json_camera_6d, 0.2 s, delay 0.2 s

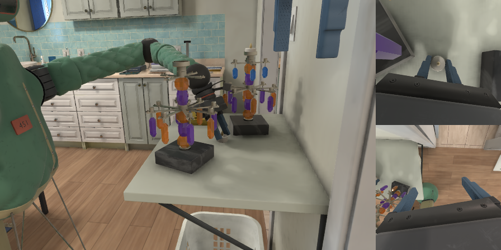R 146 -104 352, 3 95 32, 9 32 -94, 110. L 114 30 901, 40 92 -5, -67 26 -69, 35. Base. Camera 345, -4 -95 -32
{"right": {"position": [0.146, -0.104, 0.352], "rotation": [0.995, -0.063, 0.079, 0.095, 0.317, -0.944], "gripper": 0.110}, "left": {"position": [0.114, 0.030, 0.901], "rotation": [0.624, -0.309, -0.718, -0.672, 0.256, -0.695], "gripper": 0.035}, "base": [0.000, 0.000, 0.000]}

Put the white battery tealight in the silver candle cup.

{"right": {"position": [0.146, -0.104, 0.352], "rotation": [0.995, -0.064, 0.079, 0.095, 0.316, -0.944], "gripper": 0.110}, "left": {"position": [0.113, 0.020, 0.897], "rotation": [0.623, -0.311, -0.718, -0.672, 0.257, -0.694], "gripper": 0.033}, "base": [0.000, 0.000, -0.001]}
